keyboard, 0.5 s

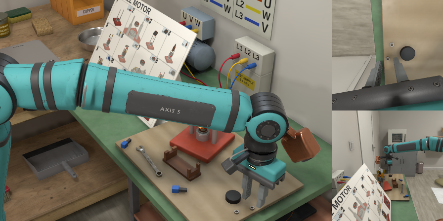R 199 803 821, 0 100 0, -72 0 69, 29. Camera 853, 0 56 83, 100 0 0

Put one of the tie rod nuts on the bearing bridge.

> a1 f16 s1
